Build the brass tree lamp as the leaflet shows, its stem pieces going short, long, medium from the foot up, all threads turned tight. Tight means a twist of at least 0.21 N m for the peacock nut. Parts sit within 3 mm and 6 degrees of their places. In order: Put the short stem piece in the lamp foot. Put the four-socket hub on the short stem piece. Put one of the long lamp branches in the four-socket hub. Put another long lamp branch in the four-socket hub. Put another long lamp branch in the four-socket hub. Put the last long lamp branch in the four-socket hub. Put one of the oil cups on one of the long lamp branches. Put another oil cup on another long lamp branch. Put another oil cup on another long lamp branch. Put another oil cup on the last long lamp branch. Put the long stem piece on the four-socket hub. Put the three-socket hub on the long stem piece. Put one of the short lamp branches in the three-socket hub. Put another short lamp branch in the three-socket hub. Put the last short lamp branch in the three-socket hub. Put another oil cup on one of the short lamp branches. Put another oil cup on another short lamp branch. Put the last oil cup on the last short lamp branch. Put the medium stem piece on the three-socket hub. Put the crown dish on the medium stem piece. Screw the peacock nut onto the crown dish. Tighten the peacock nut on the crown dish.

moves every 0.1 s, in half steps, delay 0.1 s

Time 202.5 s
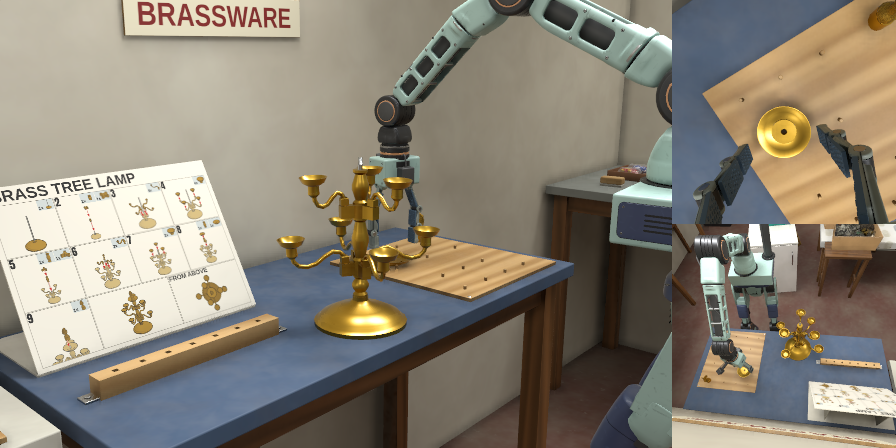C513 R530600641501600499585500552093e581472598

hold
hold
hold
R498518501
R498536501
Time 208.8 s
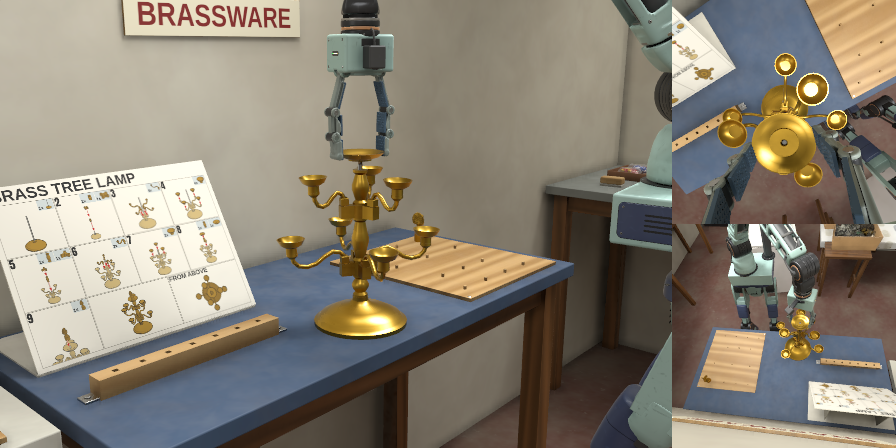C513 R507538557500600499585500552079e592443553

hold
hold
hold
R500502500
R500508500
R500512500
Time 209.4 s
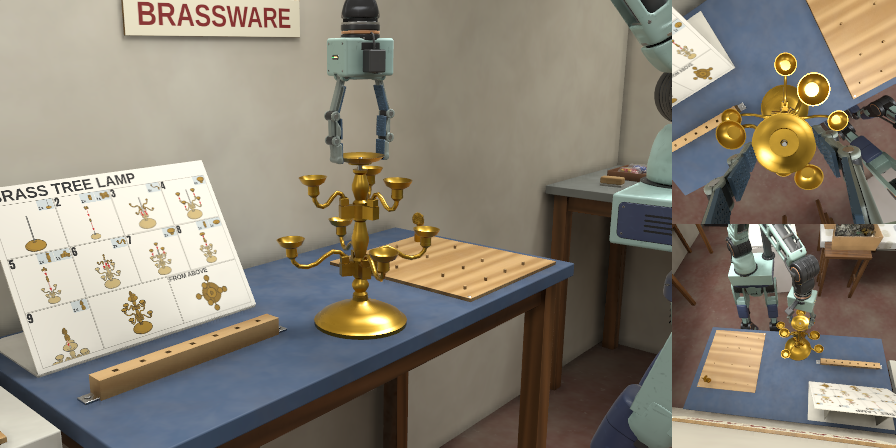C513 R507540557500600499585500552079e592443553

R500512500
R500508500
hold
hold
R500500500500502500514
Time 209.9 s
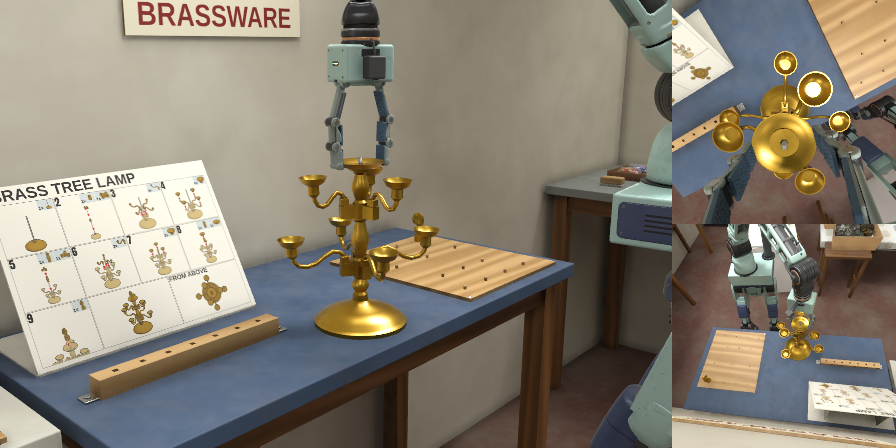C513 R507542557500600499585500552079e591443553

hold
hold
hold
R500498500
R500482500
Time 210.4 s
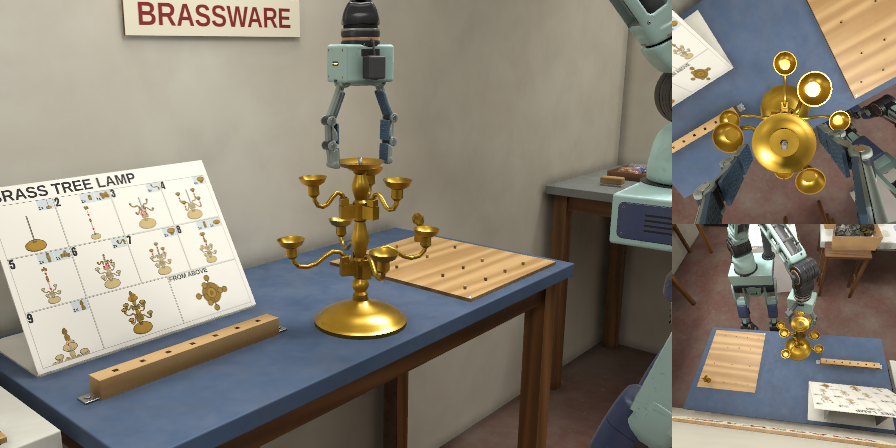C513 R507542557500600499586500552093e591443553

R501468504
R506470519
R511484536500498500500
R518492559
R524496581
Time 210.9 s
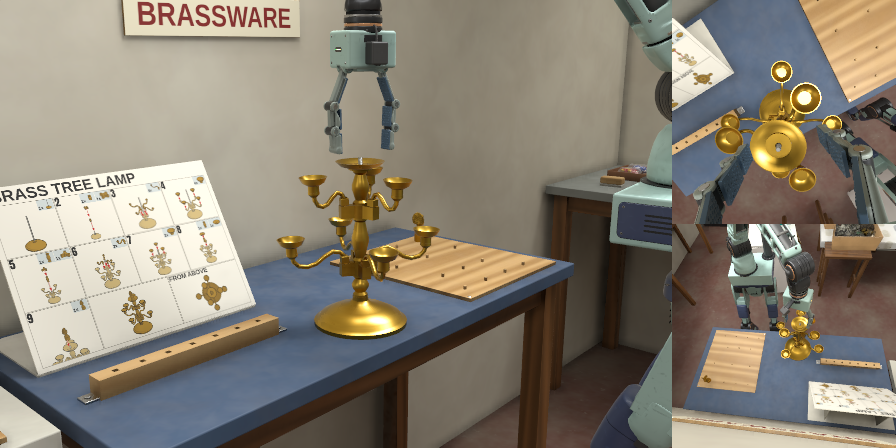C513 R509536562500600499585500552093e594442554

R532504599
R534510613502498499500
R535516617
R534520613500496500500
R536528614
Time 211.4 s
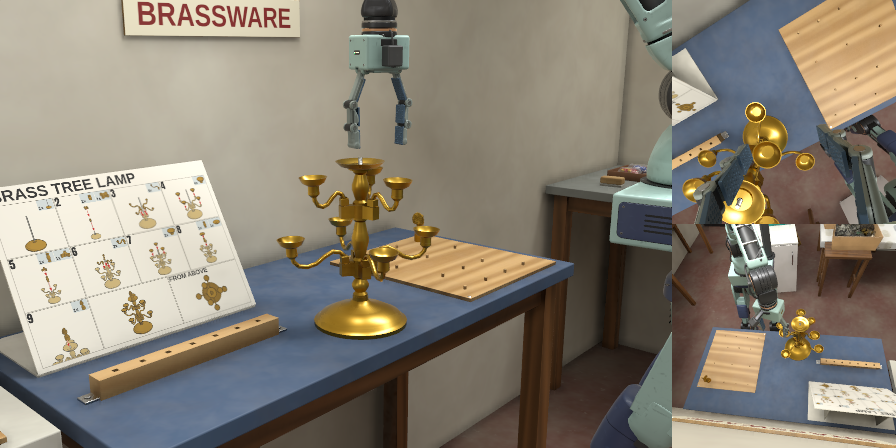C513 R518538591500600500584500553093e598440563

R534530613500496500500
R533534611502496499500
R533540609502496499500
R533544609502496499500
R532546607502496499500
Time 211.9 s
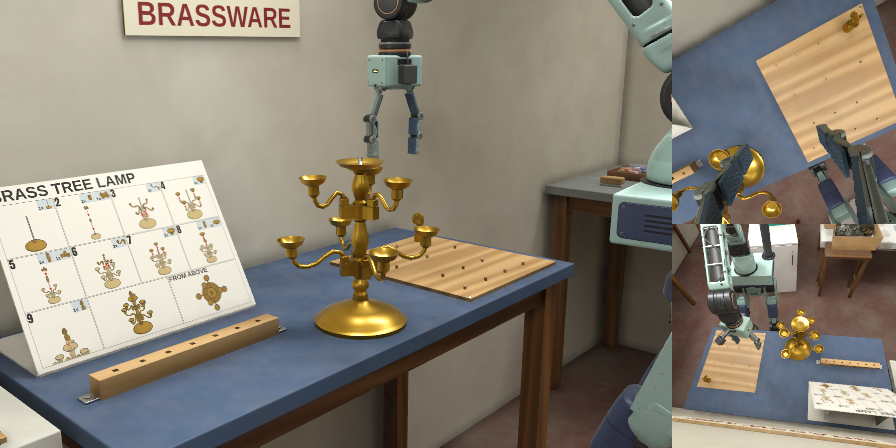C513 R528548621500600499582500557093e597444576

R534550607502496499500
R533556603500496500500
R533560603500494500500
R530560600502494501500
R529562598502494501500
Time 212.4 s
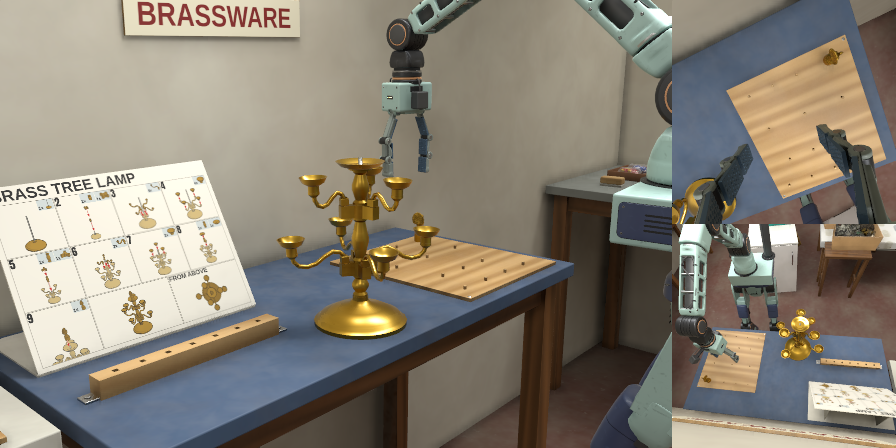C513 R537563649501600499579500561093e594454592

R529564598502494499500
R531566597502494499500
R531564597502494501500
R531560597502492501500
R529554591502492501500
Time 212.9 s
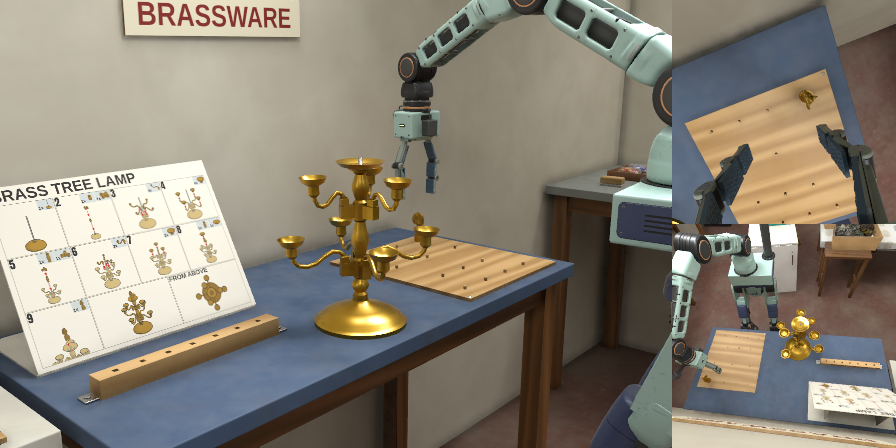C513 R546580675501600499576500565093e594471609

R524540572
R517522549502496501500
R507508525
hold
R498500501
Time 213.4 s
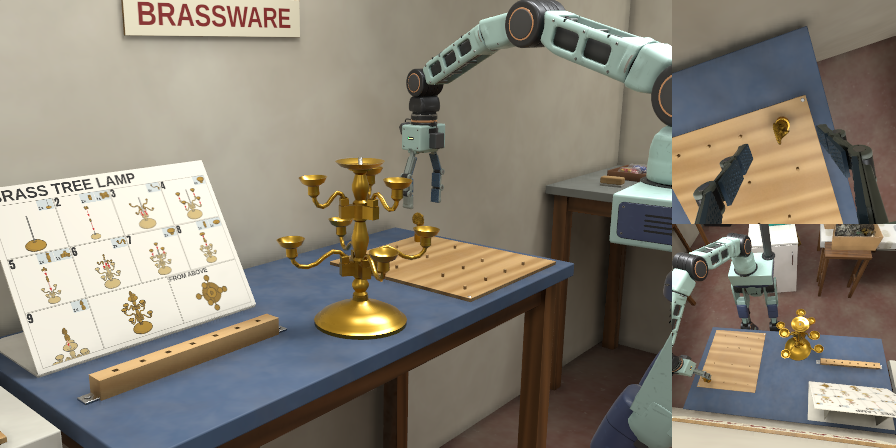C513 R551588689500600500573500569093e596486620

hold
hold
hold
R496526501500498500460
R494552502498496499460
R496570499498496499460
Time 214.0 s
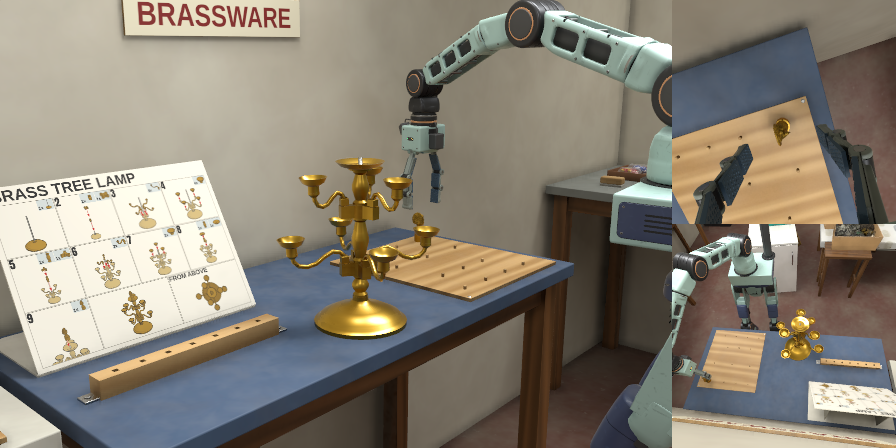C513 R551589690500600500573500569093e595487620

R498570501500498500460
R500562500502500501469
R500550500
R502528499500500500500
hold
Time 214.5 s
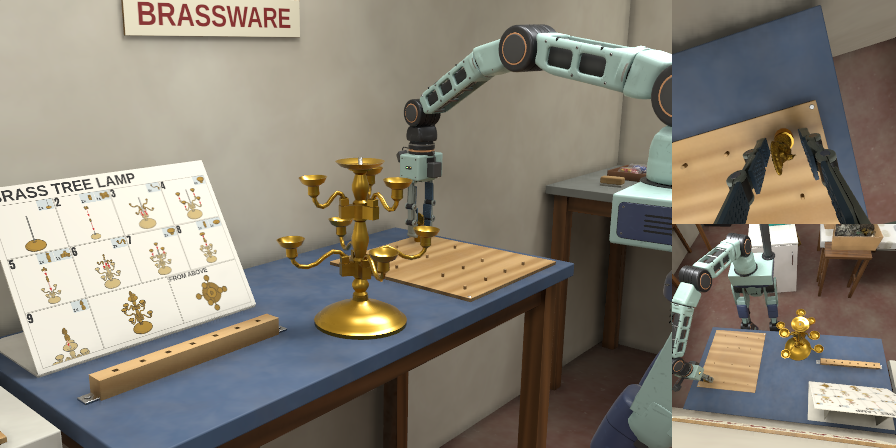C513 R550607689500600500571500570045e593499623

R500500500
hold
hold
hold
R500500500500500500471
hold
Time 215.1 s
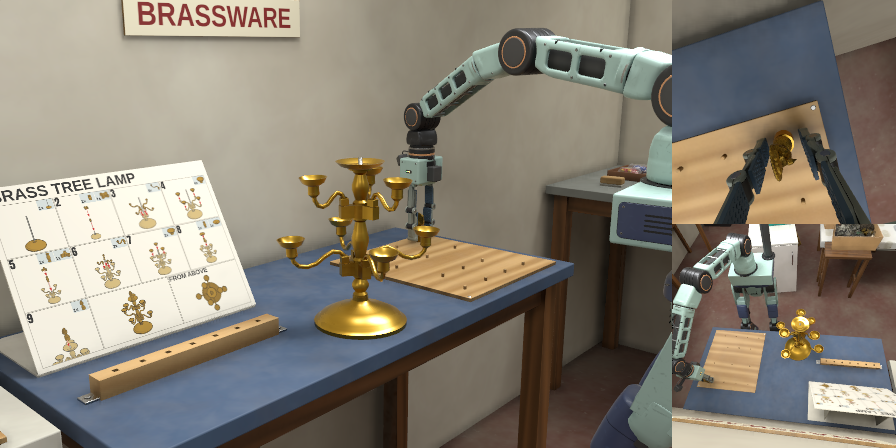C513 R550608689500600499571500570045e593499623

hold
hold
hold
hold
R500494500
R500484500
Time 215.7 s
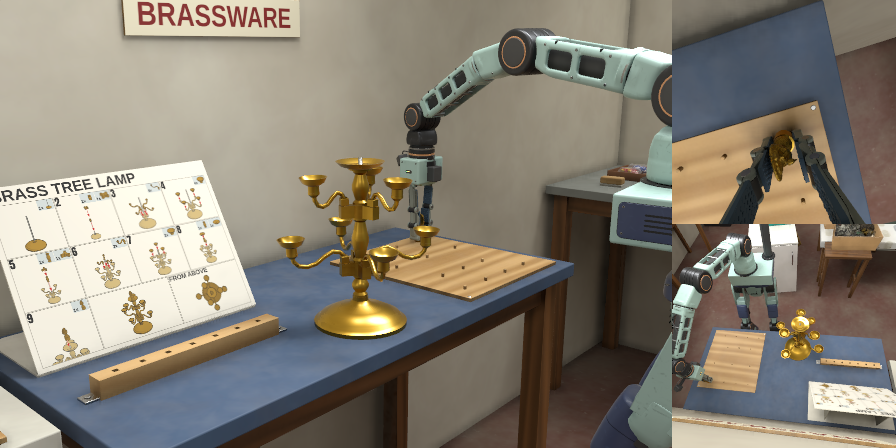C513 R550608689500600499571500570027e593499623

R499478496500496500500
R499478490500488500500
R497478482500482500500
R498474478500478500500
R496468466500468500500
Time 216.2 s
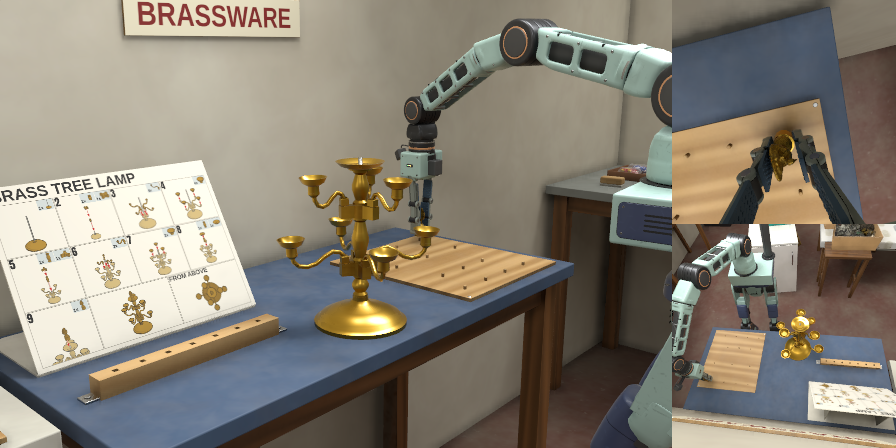C513 R550602687500600499564500577027e594491621

R492458452500456500500
R489448436500444500500
R489444428499438498500
R488444424498434499500
R485442423498432499500
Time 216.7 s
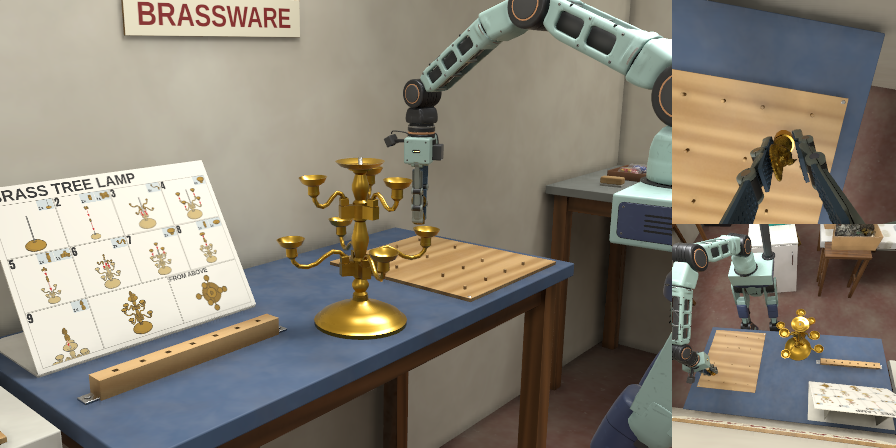C513 R548592674500600500528500596027e596476615

R485442423498432499500
R485444423499434498500
R484446424500434500500
R482444420498434501500
R483444422498434499500
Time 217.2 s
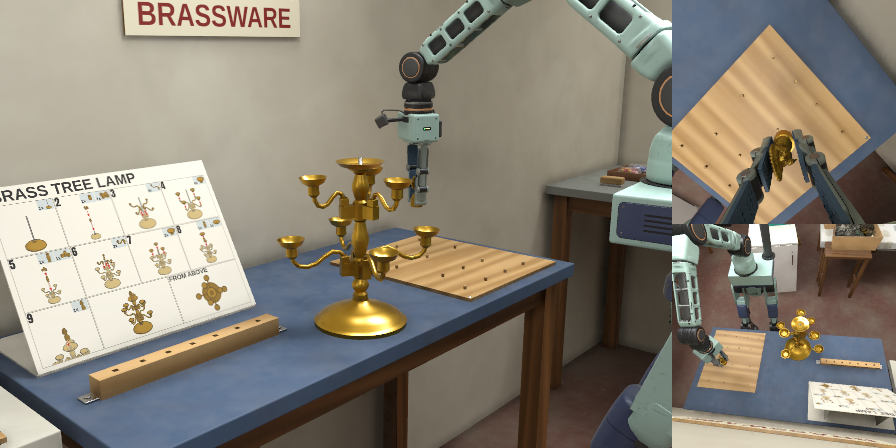C513 R543576653500600501465500594027e601459605

R480446420498434499500
R480446420498434499500
R478446419500432500500
R478446419500434500500
R475448418498434501500
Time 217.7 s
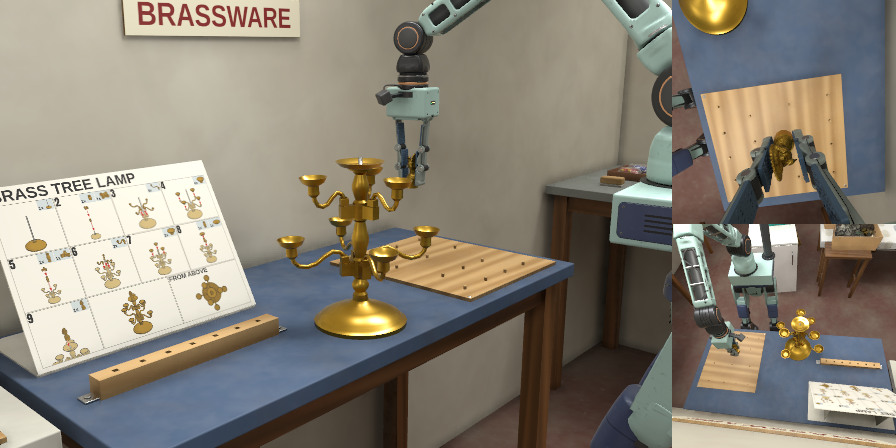C513 R537561631500600500416500555027e606448595

R475450418498434501500
R473450416499432498500
R471450417499434498500
R469454417498434501500
R468456414498434501500
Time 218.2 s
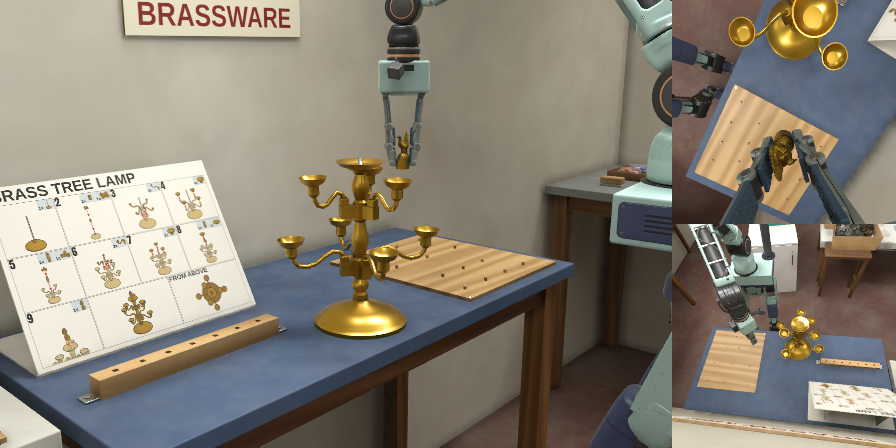C513 R530548609501600500400501495027e608443588

R466456412500434500500
R461460411500432500500
R461466411498432501500
R461470409498434501500
R458474408500434500500
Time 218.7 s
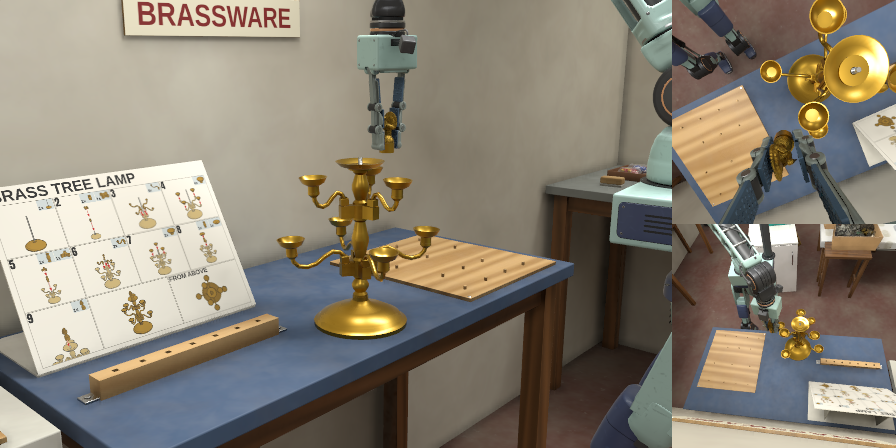C513 R519536583500600500427500432027e603443583

R459482406500434500500
R461490411498438501500
R469496424498446501500
R477498442498460501500
R487498464498476501500
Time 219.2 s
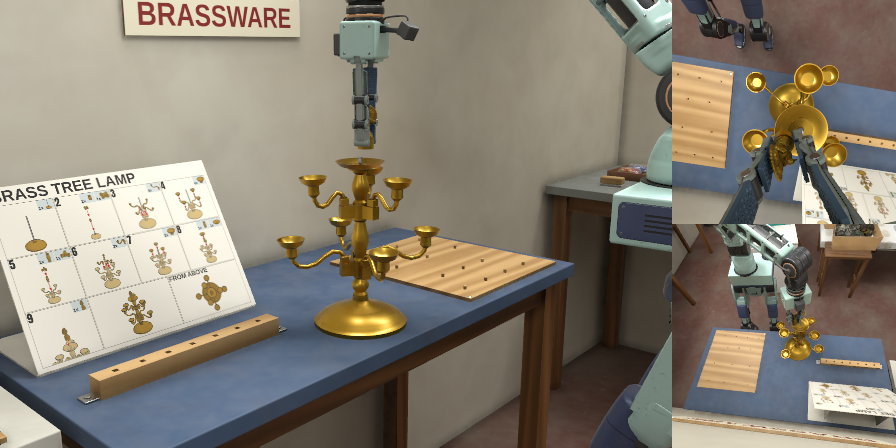C513 R509533562501600500470500404027e594448580

R497500488
R499500498501498502500
R500498500
hold
R500500500
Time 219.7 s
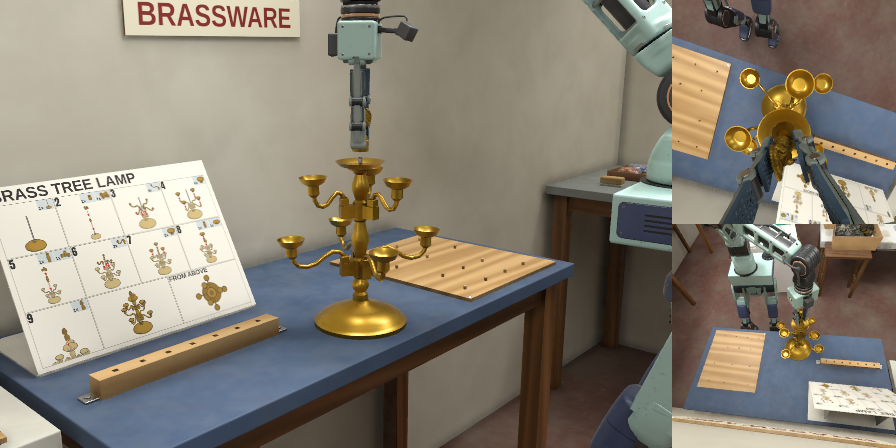C513 R507533557500600500481500402027e592449579

R500506500
R500510500
R498510501
R501508502
R500508500
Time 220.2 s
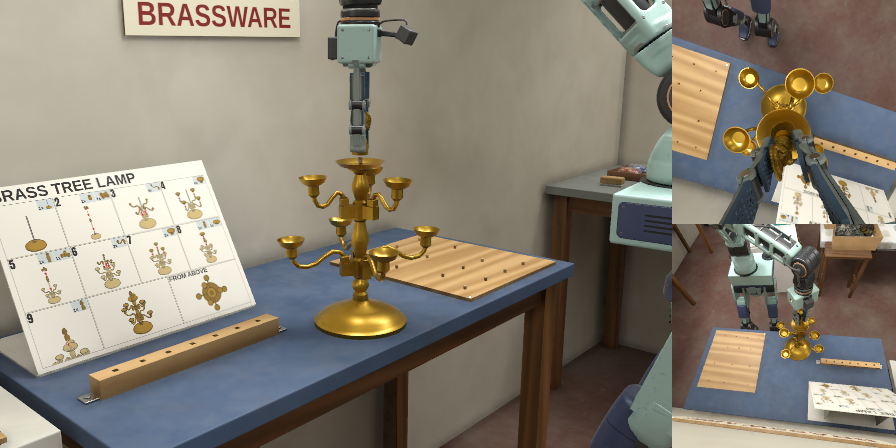C513 R507535557500600500481500402027e591449579

R500506500
R500506500
R500508500
R500512500
R500508500
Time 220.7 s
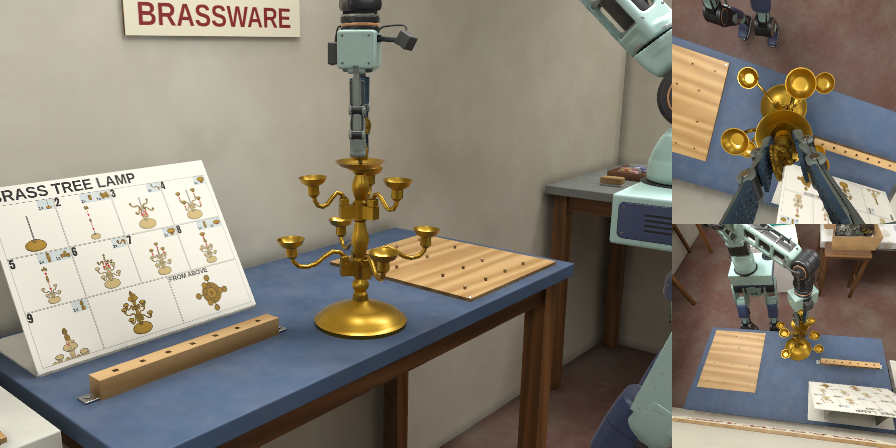C513 R507537557500600500481500402027e591450579

R500498500
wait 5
R500500500
R500502500
R500504500500528500500
R500504500500566500500
R500504500500588500500
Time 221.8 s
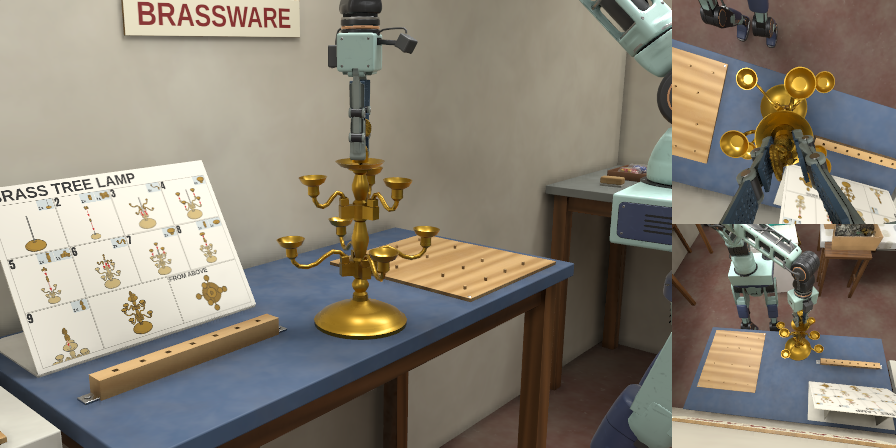C513 R507537557500600500473500404027e591449579

R500504500500596500500
R500504500498596501500
R500502500498598501500
R500502500500596500500
R500502500500596500500
